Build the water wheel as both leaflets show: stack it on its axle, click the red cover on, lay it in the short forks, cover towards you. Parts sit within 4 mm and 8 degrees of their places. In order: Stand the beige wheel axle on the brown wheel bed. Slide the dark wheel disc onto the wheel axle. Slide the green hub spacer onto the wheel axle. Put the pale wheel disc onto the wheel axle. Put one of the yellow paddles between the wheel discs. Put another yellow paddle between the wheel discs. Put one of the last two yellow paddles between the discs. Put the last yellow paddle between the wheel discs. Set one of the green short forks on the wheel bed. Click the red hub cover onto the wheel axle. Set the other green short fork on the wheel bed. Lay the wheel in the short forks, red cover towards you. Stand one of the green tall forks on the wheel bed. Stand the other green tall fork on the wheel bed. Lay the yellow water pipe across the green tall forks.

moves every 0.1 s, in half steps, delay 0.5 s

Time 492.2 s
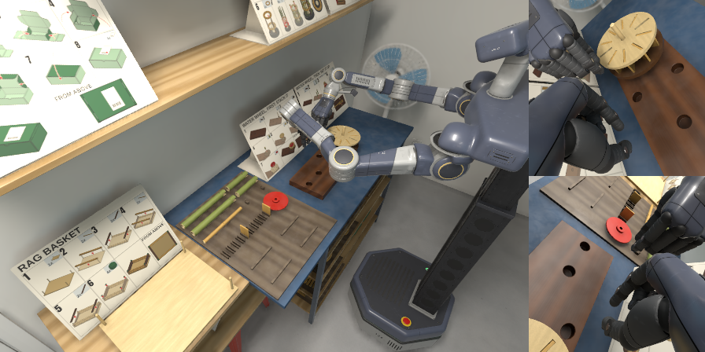C542 R564698544500600500439500421006t515532624i516561625m506544574r490540566l478540559e653662565 L542698517500600500438500421005t515467624i515439626m506456574r490459566l479461560e561658434

B500564499
B500565499
B500565499
B499564499
B499563499
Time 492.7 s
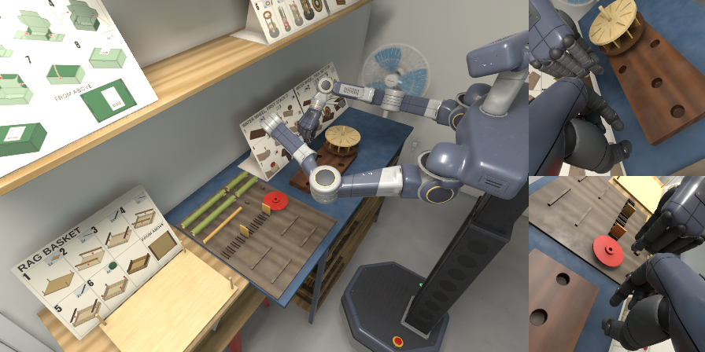C542 R545698521500600500438500421006t515532624i516561625m506544574r490540566l478540559e636662542 L523698493500600500438500421005t515467624i515439626m506456574r490459566l479461560e543658411

B500560499
B500557499
B500552499
B500547499
B500542499
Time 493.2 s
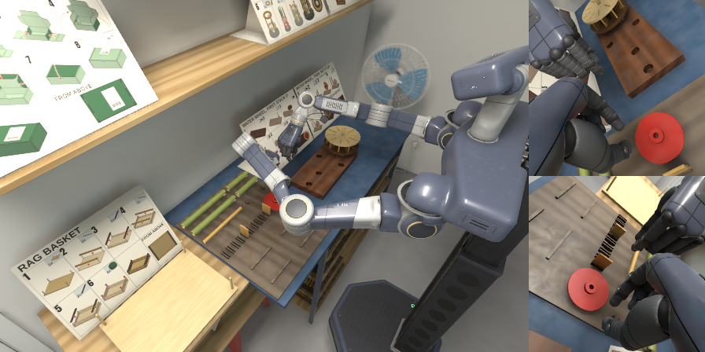C542 R523698492500600500438500422006t515532624i516561625m506544574r490540566l478540559e614662514 L501698465500600500438500422005t515467624i515439626m506456574r490459566l479461560e521658383

B500536499
B500528500
B500521500
B500514500
hold
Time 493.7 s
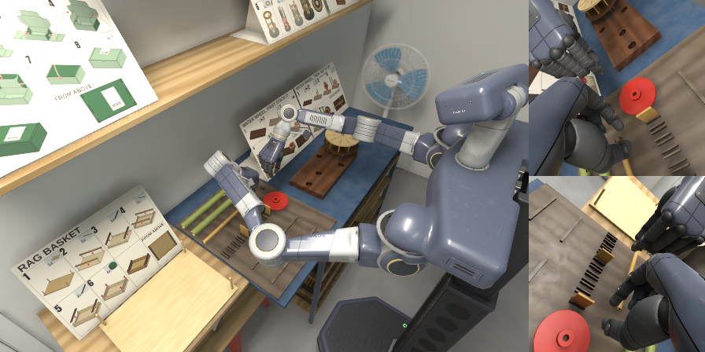C542 R505698469500600500438500422006t515532624i516561625m506544574r490540566l478540559e595662490 L483698442500600500437500422005t515467624i515439626m506456574r490459566l479461560e502658360

hold
hold
hold
hold
hold
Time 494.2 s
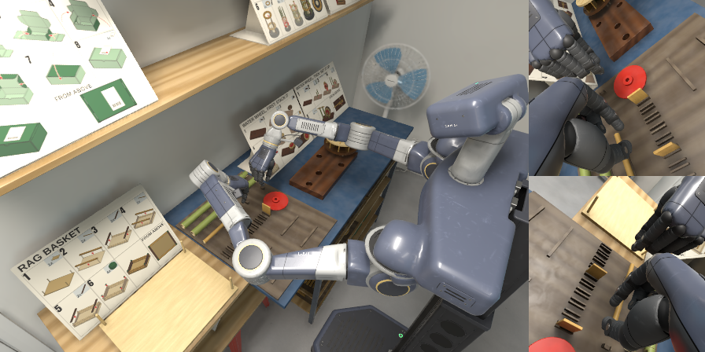C542 R497698460500600500438500422006t515532624i516561625m506544574r490540566l478540559e587662478 L475698433500600500437500422005t515467624i515439626m506456574r490459566l479461560e493658348

hold
hold
hold
R504512500 L504512498
R504528498 L504528498
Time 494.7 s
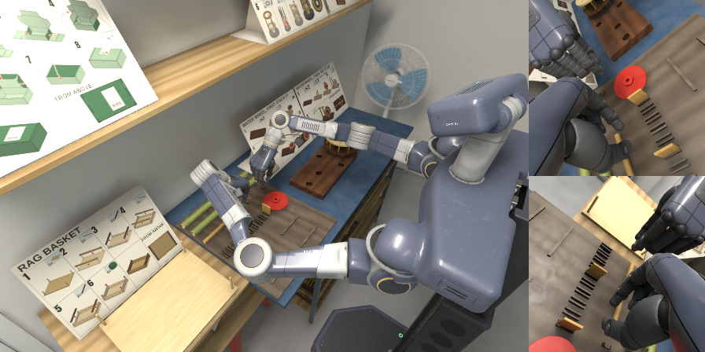C542 R498698460500600500437500422006t515532624i516561625m506544574r490540566l478540559e586662478 L475698433500600500437500422005t515467624i515439626m506456574r490459566l479461560e493658348

R503552496 L505552496
R503574496500498500500 L505574496500498500500
R505584496 L505584496e509540500
R505580497 L505580496e510536502
R504560498 L505558497e509528505
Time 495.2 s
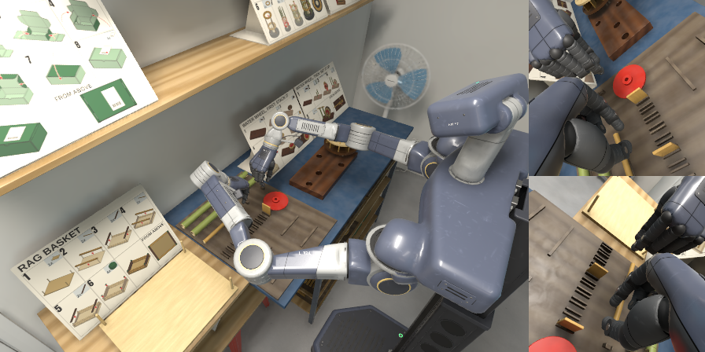C542 R498700460500600500438500422006t515532624i516561625m506544574r490540566l478540559e587662478 L475700433500600500437500422005t515467624i515439626m506456574r490459566l479461560e493659348

R504536498 L505536497e505516506
R504514498 L504516498
R504502498
hold
hold
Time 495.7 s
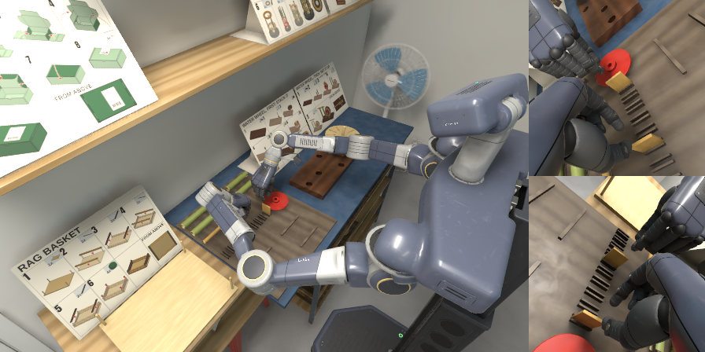C542 R498721460501600500438500421006t515532624i516561625m506544574r490540566l478540559e588672476 L476721432500600500438500421005t515467624i515439626m506456574r490459566l479461560e495669347

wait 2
R502506499 L504506498
R502516499501498502500 L504516498
R502526499 L502524499
R502528499 L502528499
R504524498 L504526498
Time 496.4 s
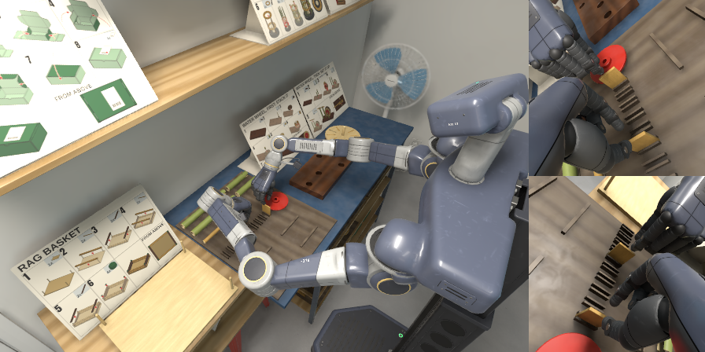C542 R498724459500600500438500421006t515532624i516561625m506544574r490540566l478540559e588675475 L476724432500600500438500421005t515467624i515439626m506456574r490459566l479461560e495671347

R504518498 L504518498
hold
L502500499
Rt500503500i500496500 Lt500496500i501505500
Rt500504500i500495500 Lt500495500i501506500
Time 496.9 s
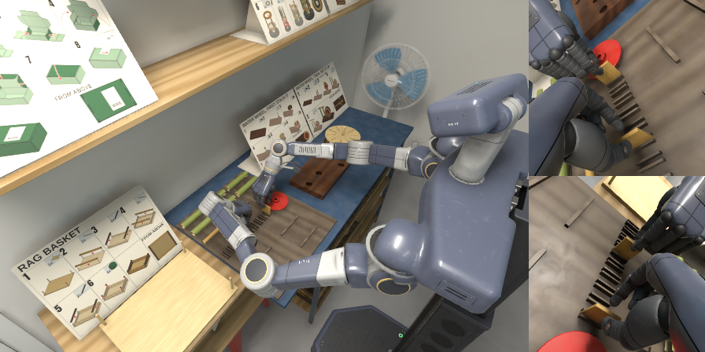C542 R498730459500600500439500421006t515532624i516561625m506544574r490540566l478540559e588677473 L476730432500600500438500421005t515467624i515439626m506456574r490459566l479461560e496674348

R503500501i500495500 Lt500495500i501506500
Rt500504500i501495500 Lt500495500i500506500
Ri501495500 Lt500495500i500505500
Rt500504501i501495500 Lt500498499i500504498
R504498498t500501500i500497499 Lt500496498i501506497m501500498r500500498l500500498
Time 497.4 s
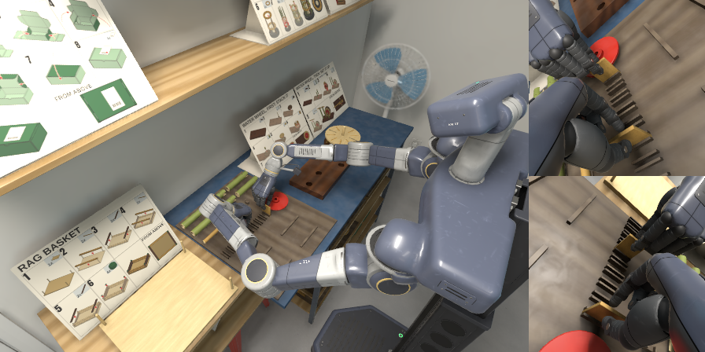C542 R498731459500600500439500421003t515533624i516559626m506544574r490540566l478540559e588678473 L476732432500600500438500421002t515466624i516441626m506456574r490459566l479461560e497675348

Rt500504498i500496498m500500498r500500498l501500499 Li501504498m501500497r500500497
Rt501506498i501495498m500500497r500500497l501500498 Lt501494498i501501499m500500497l500500497
Rt501508498i501493498m500500497 Li500501499m500500497r500500497
Rm500500497r500500497l500500498
Li500501499m500500498r500499498l500499498
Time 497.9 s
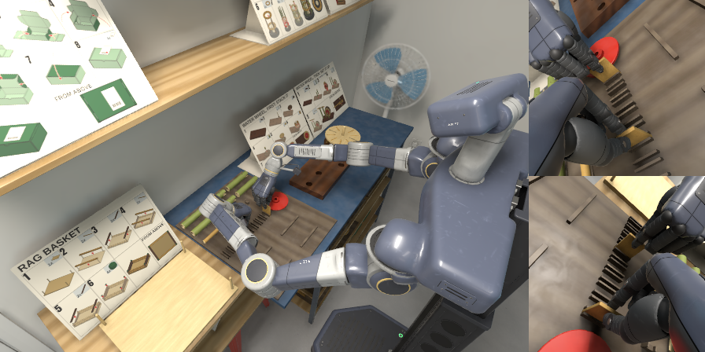C542 R498732460499600500439500421000t515537625i517554626m506544574r490540566l478540559e587678473 L476731432500600500438500421000t515464625i516447626m506456574r490459566l479461560e497675348

hold
R502496499m500500499r499501499l500500499 L504496498
R502488499 L504486498
R504476498e496484506 L502474499
R504462498 L502458499
R504448498 L504440498
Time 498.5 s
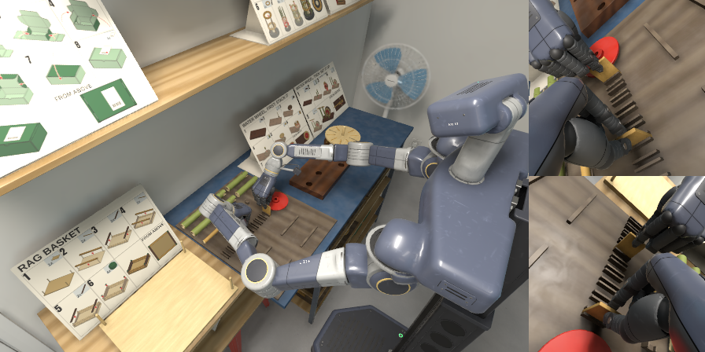C542 R498732460500600500439500421000t515538625i516554626m506544569r490540562l479540556e588678473 L476732432500600500438500421000t515465625i517449625m506456569r490459561l478460556e497675348

R504430500 L507420497500498500500e487462491
R507416506 L515408489500496500500e484458481
R516410515500502500500 L531412472500490500500e488470457
R527412525 L548422457500484500500e493480435
R537418536500502500500 L557430447499482498500e500488425
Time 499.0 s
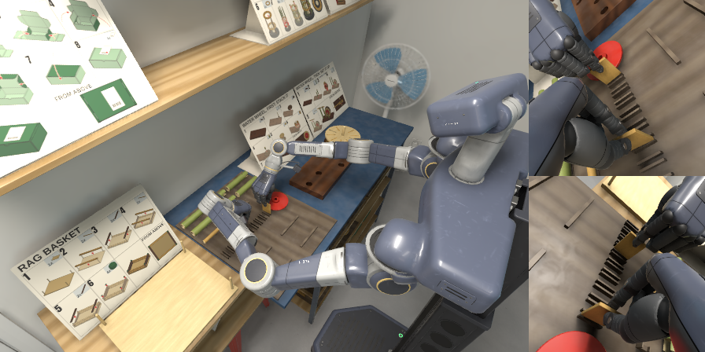C542 R498727459500600500439500421000t515538625i516554626m506544569r490541561l478540555e588675474 L476726432500600500438500421000t515465625i517449625m506456569r490459561l478460555e496673347

R542424542 L561436442499480498500e503486428
R540432543500504500500 L559444447500480500500e507484430
R535442536 L553452453500484500500e507484446
R525460526 L539464466499488498500
R517476516 L524478480499492498500
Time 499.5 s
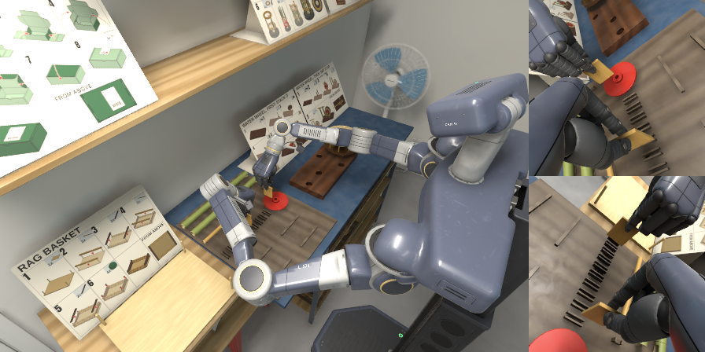C542 R501705463499600500438500421000t515538625i516554626m506544569r490541561l478540555e590667480 L482704426499600500444500417000t515464625i517449625m506456569r490459561l478460555e493664336

R508490507 L511490490
R503496501 L503496496
hold
hold
hold
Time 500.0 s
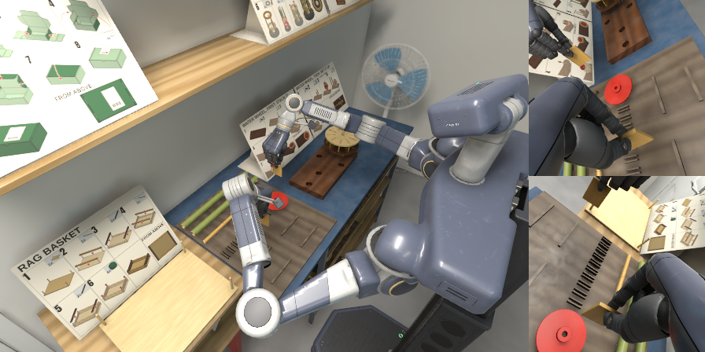C542 R510688473499600501436500423000t515538625i516554626m506544569r490541561l478540555e597659485 L497689413499600500459500409000t515464625i517449625m506456569r490459561l478460555e495660318

B500496500
B500488500
B500479500
R508500507498502501500 B501472500
B501464500
